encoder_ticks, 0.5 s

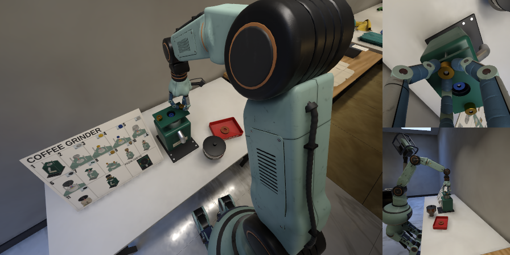R joints -6 18 90 -2 62 -129, 493 48 994, 0 -1 -100, -72 70 -1, 22, tips 0 -19 147, 17 8 147, -16 11 147. Torso joints 213. Base. Head -22 53. Camera 44 182 1453, 55 -22 -80, -37 -93 0
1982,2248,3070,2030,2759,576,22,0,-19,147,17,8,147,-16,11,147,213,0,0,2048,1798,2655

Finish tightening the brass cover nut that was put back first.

1981,2249,3068,2029,2759,1290,3,0,3,135,-11,-6,128,9,-6,129,213,0,0,2048,1798,2655
